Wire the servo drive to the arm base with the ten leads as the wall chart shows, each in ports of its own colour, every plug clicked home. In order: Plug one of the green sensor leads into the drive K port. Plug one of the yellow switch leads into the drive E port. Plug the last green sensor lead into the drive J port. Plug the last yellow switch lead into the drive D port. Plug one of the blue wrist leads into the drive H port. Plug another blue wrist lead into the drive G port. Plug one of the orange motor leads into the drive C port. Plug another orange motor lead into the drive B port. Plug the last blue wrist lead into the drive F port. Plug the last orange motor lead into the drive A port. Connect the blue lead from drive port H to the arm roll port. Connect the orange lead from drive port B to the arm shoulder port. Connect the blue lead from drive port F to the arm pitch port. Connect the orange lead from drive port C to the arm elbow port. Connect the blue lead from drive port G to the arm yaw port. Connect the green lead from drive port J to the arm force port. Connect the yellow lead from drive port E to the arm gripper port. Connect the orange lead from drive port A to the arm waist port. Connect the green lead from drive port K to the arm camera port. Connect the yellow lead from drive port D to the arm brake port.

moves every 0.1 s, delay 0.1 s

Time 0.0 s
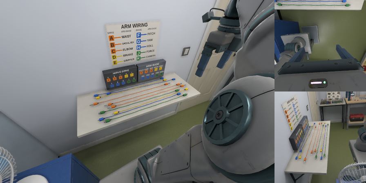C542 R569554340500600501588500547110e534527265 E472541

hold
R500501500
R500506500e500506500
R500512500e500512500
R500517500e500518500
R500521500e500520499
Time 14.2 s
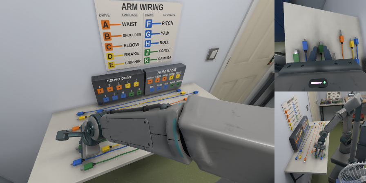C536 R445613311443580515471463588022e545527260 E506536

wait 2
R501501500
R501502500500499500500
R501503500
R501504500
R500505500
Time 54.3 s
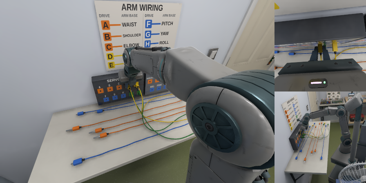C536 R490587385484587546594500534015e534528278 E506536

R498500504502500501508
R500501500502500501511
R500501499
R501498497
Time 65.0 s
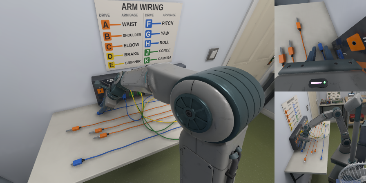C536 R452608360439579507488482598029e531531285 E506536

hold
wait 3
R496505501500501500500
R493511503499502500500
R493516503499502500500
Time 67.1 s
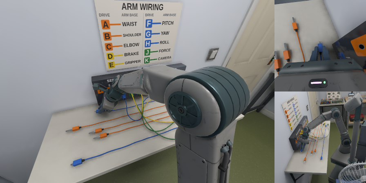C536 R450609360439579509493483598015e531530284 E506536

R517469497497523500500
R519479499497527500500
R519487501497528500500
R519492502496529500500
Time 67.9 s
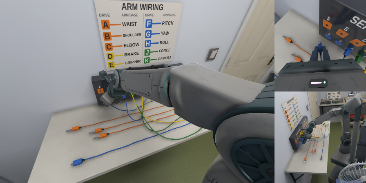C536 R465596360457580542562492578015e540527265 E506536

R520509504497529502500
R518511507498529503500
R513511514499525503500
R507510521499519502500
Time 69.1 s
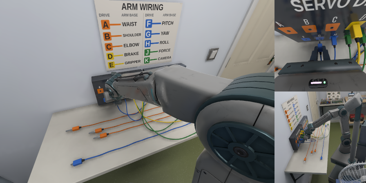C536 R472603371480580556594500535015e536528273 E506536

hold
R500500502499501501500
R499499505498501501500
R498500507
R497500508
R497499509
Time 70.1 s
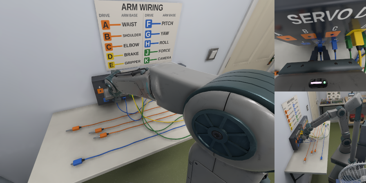C536 R470603376480582554594501534015e533529279 E506536

hold
R498500504502500501508
R499500501502500501511
R500500500
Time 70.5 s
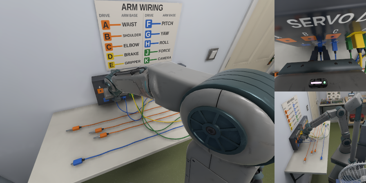C536 R470603377480582554594501534026e533529278 E506536

R501498497
R502490494
R501481489500497500500
R495475481500489500500
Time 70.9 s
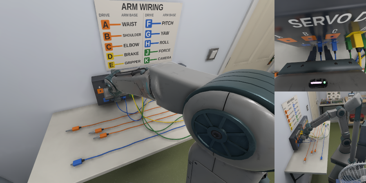C536 R471601375480581554594501534026e535528275 E506536

R487476476499480499500
R481483475498474499500
R478489476498472499500
R477495478498471499500
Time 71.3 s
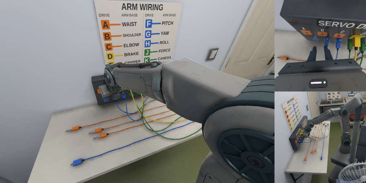C536 R465592366466582545580500560026e538527270 E506536

R476498478499471499500
R476501479499471499500
R476503478499471498500
R477506479499470498500
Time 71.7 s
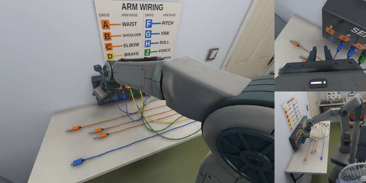C536 R455591357453584527550500587026e536528273 E506536

R477509479499470499500
R477512479500471499500
R477514479500471498500
R477517478500471498500
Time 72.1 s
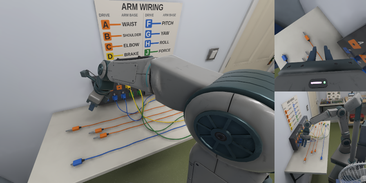C536 R447595349448585508515500599026e533529278 E506536

R476520479500472499500e482508522
R476521479500475499500
R476521482500480499500
R482517488500488499500
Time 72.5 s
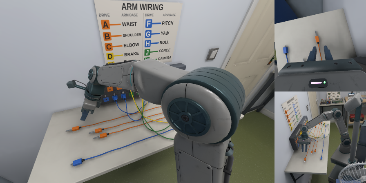C536 R435604339452587486471499596026e525533289 E506536

R488513494500495500500
R493508496
R496505498
R498502499
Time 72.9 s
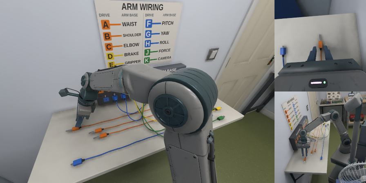C536 R430609336453587483464499593026e523534291 E506536

hold
hold
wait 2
R496506499500502500500
R491512498499503500500
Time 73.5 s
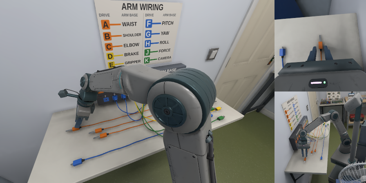C536 R430610336453587483465499594026e522534292 E506536

R492516498
R496515499
R499510499
hold
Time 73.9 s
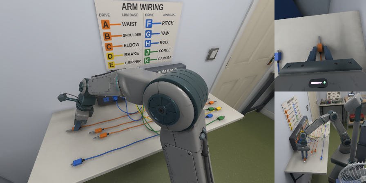C536 R427615335453587483467500594026e520535293 E506536

hold
R501499500500500500474
hold
R500500500
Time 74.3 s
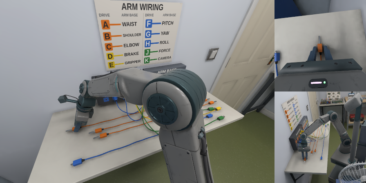C536 R427616335453587483467500594015e520535294 E506536

hold
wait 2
R501488500
R502476501500502500500
R510463504501508500500
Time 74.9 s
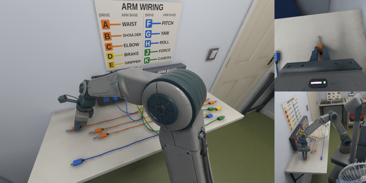C536 R427613335453587483467500594015e521535292 E506536

R518456508501514500500
R528455511500521500500
R535459514500527500500
R538466516500530500500
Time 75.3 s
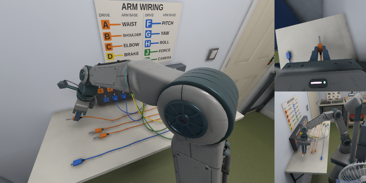C536 R436596339450586495490500600015e530529280 E506536

R538470516501530499500
R537477516500529499500
R537482516500529500500
R538488516500530500500
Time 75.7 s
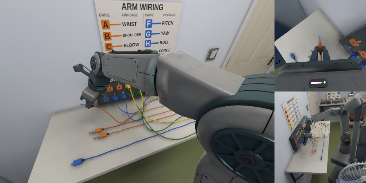C536 R452584346452586516533500595015e538527268 E506536

R538493516501530499500
R538499515501529499500
R538503516501529500500
R538507518500530500500
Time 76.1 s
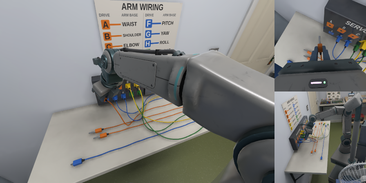C536 R466582351462586533565500576015e541527262 E506536

R536510521500529499500
R528511526500526499500
R519509530500521500500
R508506526500512500500
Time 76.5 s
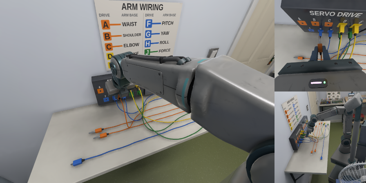C536 R481586362480586546591500541015e541527262 E506536

R500504519
R496501511
R497501507
hold
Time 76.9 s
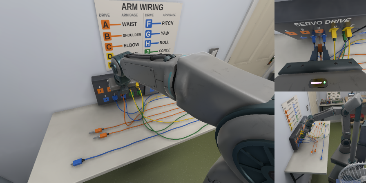C536 R481587369483587547594500534015e539527267 E506536

R500500501
hold
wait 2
R499500503500501501500
R499499506
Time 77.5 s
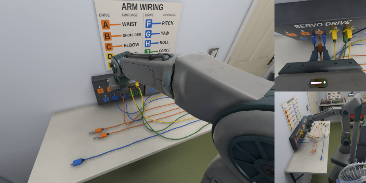C536 R481587369483586547594500535015e539527268 E506536

R499500508500501501500
R498500508
R496499510
R495499513
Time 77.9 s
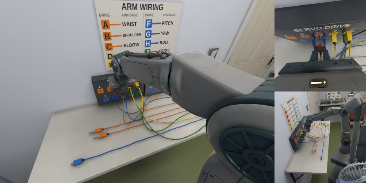C536 R481587372482586548594501533015e538527270 E506536

R495500515
R495500516
R494500517
R494500519
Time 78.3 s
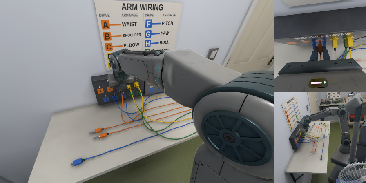C536 R479587377483587547594501533015e536528276 E506536

R495500515
R497500510
hold
hold
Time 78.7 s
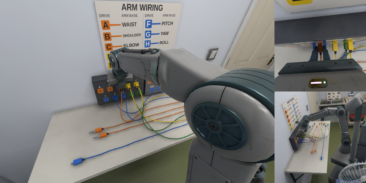C536 R478587380483587546594501533015e535529280 E506536

R498500504502500501508
R500500500502500501511
R501500498
R502498496
R502490494
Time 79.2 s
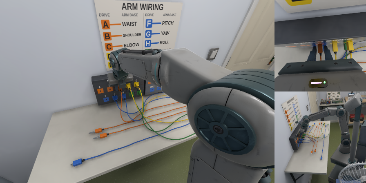C536 R478587379483587547594501533026e536528277 E506536

R502481489501498500500
R500475480501489500500
R496476473500480500500
R492483471499474500500
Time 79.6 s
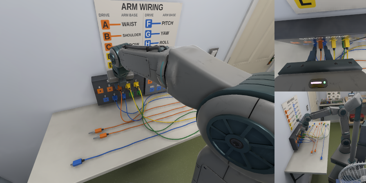C536 R478579373478586546590500543026e538527270 E506536

R490490472499472500500
R490496475500471500500
R490500476500471500500
R490505475500471500500
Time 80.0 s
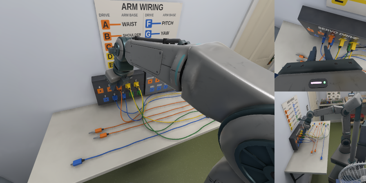C536 R474575362462586534566500575026e540527265 E506536

R490511475499470500500
R490517475500470500500
R490522475500470499500
R490528475500471499500
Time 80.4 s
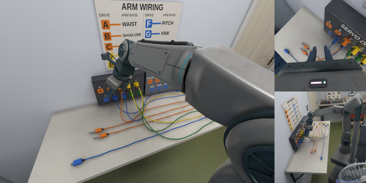C536 R470581351452586516530499595026e540527265 E506536

R490533475499471500500
R490537475499471500500
R489538475500471500500
R487538477500475500500
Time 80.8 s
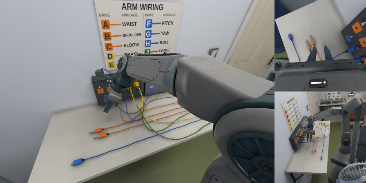C536 R466595341451587495488500599026e538527270 E506536

R486534480500480500500
R488525486500488500500
R491516493
R494509497
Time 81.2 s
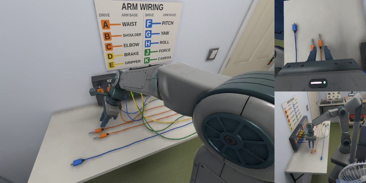C536 R460608334453587483465499594026e536528276 E506536

R495505498500500500500
hold
hold
R500500500
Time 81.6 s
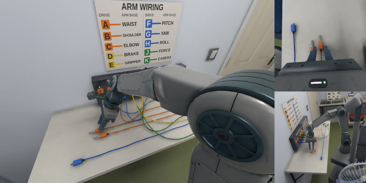C536 R458610333453587483465499594026e535528276 E506536

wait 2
R496506499500501500500
R492512498499502500500
R492516498499502500500
R496515499
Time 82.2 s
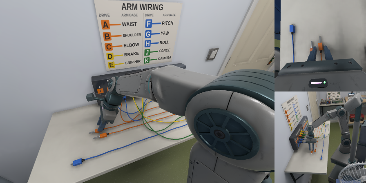C536 R456613333453587483466500594026e534529278 E506536

R499510499
hold
hold
R500500501500500500474
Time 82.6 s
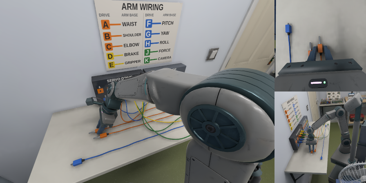C536 R456616332453587483467500594026e533529279 E506536

R500500501
hold
hold
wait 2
R501489500
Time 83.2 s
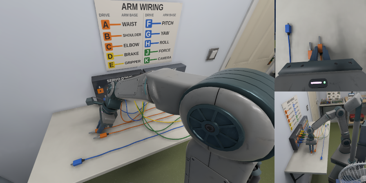C536 R456616333453587483467500594015e533529279 E506536

R501476501500502500500
R503461504500508500500
R505454508500516500500
R508454511501523500500
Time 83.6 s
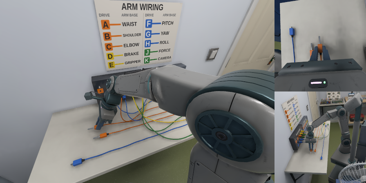C536 R456605334452587487474500597015e536528273 E506536

R510460513501527500500
R510466515500529500500
R510471515500529500500
R510477515500529500500
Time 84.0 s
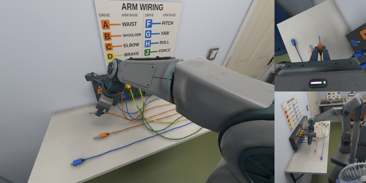C536 R461589339450587506513500599015e540527263 E506536

R511482515501530500500
R512488516501530500500
R512493515501530499500
R511500515500529499500
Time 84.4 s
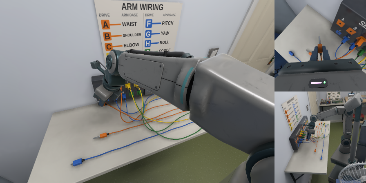C536 R465582346457586527553500585015e542527258 E506536

R511504516500530500500
R511508518500530500500
R509509520501529500500
R505510525501525500500
